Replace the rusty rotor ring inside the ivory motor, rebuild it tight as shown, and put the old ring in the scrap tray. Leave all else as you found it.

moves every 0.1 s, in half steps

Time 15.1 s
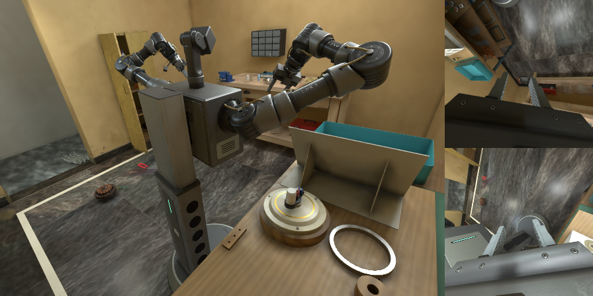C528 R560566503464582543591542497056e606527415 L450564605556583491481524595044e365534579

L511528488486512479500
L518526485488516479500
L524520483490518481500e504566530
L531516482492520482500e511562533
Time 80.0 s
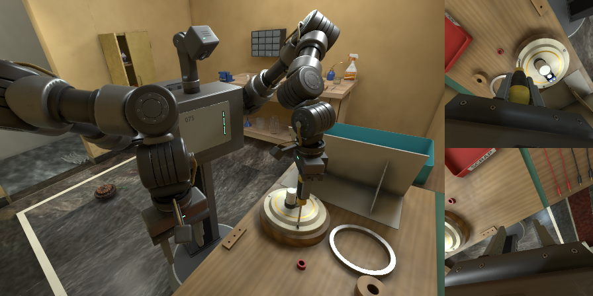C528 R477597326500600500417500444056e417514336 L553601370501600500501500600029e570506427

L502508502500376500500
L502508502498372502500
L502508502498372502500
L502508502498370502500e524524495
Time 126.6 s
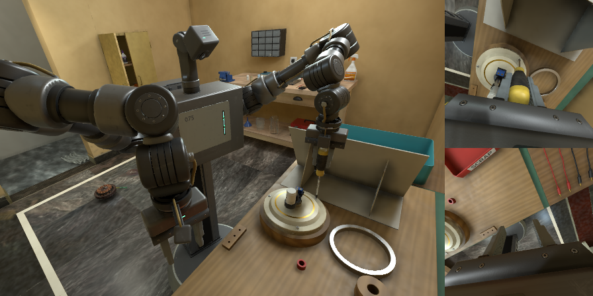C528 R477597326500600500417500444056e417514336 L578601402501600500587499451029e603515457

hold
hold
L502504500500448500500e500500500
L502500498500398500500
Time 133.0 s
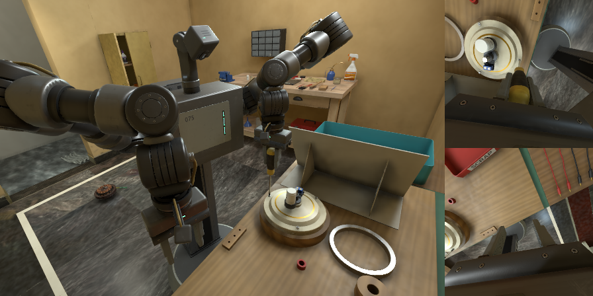C528 R477597326500600500417500444056e417514336 L539602409501600500417500555029e587507441

L500506500500370500500
L500506500498370500500e496496501
L500506500498368500500
L500506500498368500500e494494499
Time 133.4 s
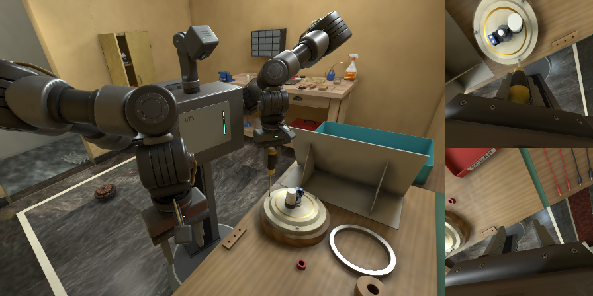C528 R477597326500600500417500444056e417514336 L538602410500600500404500471029e586506442

L500506500498368500500
L498506500498370498500
L498506498500368498500e491496496
L500506498500368498500
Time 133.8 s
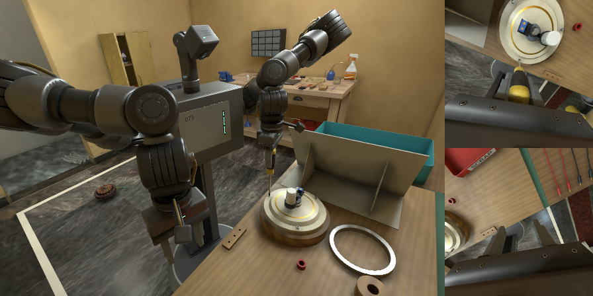C528 R477597326500600500417500444056e417514336 L538602410500600500461500408029e585505442

L500506498500368500500
L500506498498368500500e493496496
L502506498500368500500
L500506498500368498500
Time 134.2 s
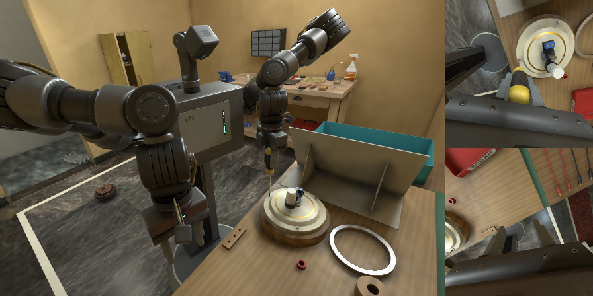C528 R477597326500600500417500444056e417514336 L538602409500600499547500412029e585504442

L500506498500394498500e493498494
L502506498502440498500
hold
hold
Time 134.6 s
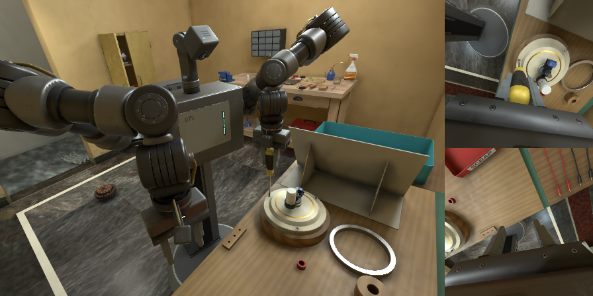C528 R477597326500600500417500444056e417514336 L537602409500600500583500444029e584504442

L502506502500500500500
hold
hold
L502496500
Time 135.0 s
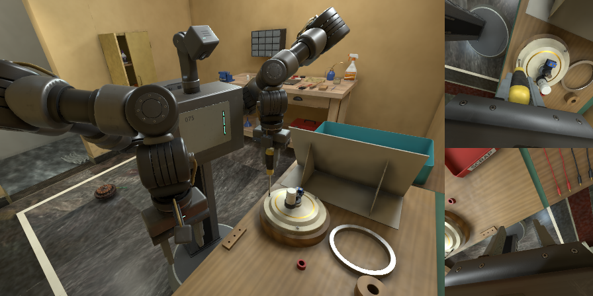C528 R477597326500600500417500444056e417514336 L537602409500600499583500444029e584504442

L502486500502508498500
L500486500500550498500
L500490502500596498500e497492503
L499498504500624500500e502498502
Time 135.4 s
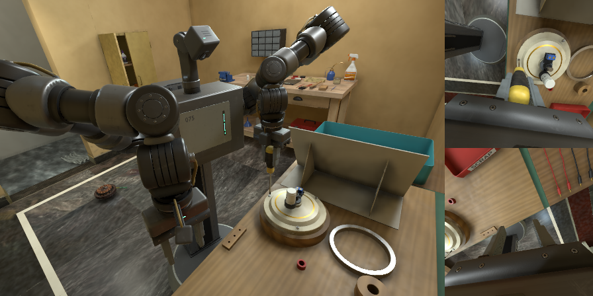C528 R477597326500600500417500444056e417514336 L538600409501600500561500421029e584503443

L502500502500630500500
L502500502500632500500e504504501
L502500502500632500500
L502498502500632500500e502502502
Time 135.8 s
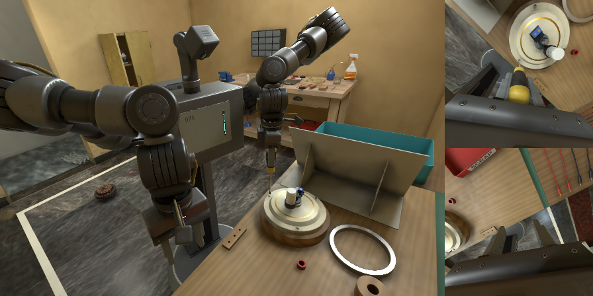C528 R478597326500600500417500444056e417514336 L538600410500600500477500403029e585504443

L502500500500632500500
L502498498500632500500e502502500
L502500498500632500500
L502500498500632498500e500500498
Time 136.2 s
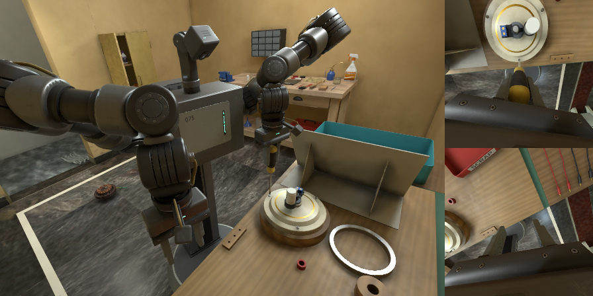C528 R477597326500600500417500444056e417514336 L538600410500600500410500457029e585504443

L502500500500632498500
L500500498500632500500e500502500
L500500498502630500500
L500500498500632500500
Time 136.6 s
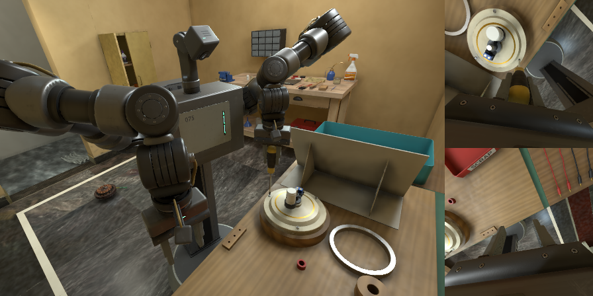C528 R477597326500600500417500444056e417514336 L539600409501600500410500544029e586505443

L500498498500632500500e502502498
L500500498500632500500
L500500498502632500500
L498500500502632500500e498502498
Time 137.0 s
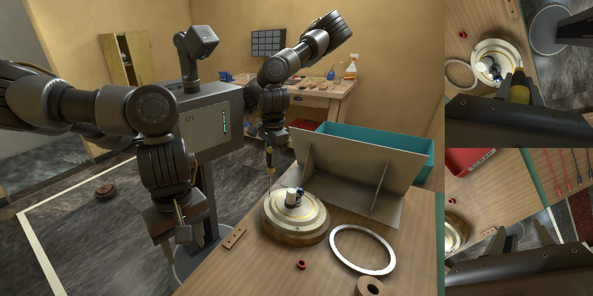C528 R477597326500600500417500444056e417514336 L539600409500600500478500598029e587506442

L498498498500634500500
L496498499500634500500
L496500499500624500500e499502496
L498510500500582500500
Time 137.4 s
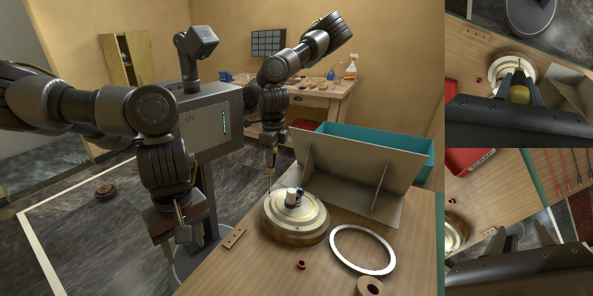C528 R477597326500600500417500444056e417514336 L538600409500600500562500579029e586506442

L500518500500532500500
L500516500500482500500
L500508500500448500500
L502508500500414500500e500502498
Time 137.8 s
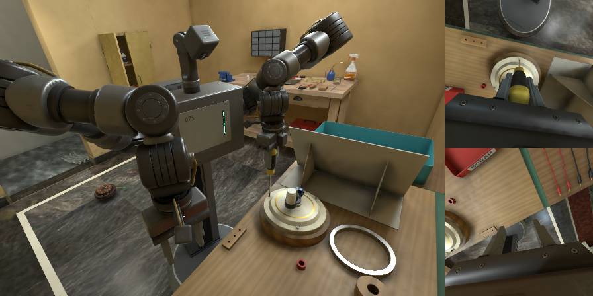C528 R477597326500600500417500444056e417514336 L538602408501600500562499579029e586507440

L504508501500390502500e502500502
L503506503500376502500e502500502
L502506502498372500500
L502506502498372500500
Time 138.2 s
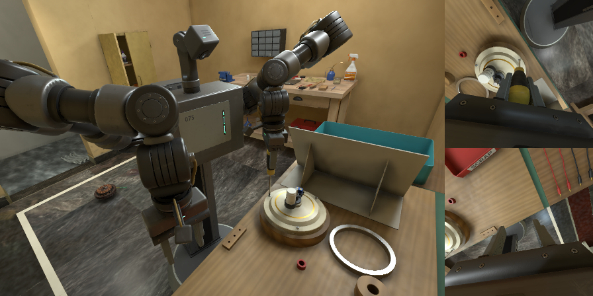C528 R477597326500600500417500444056e417514336 L539602409501600500489500599029e586507441

L502506502498372500500e502502502
L502506502498370502500
L502506502498370502500e499498504
L500506502498372500500
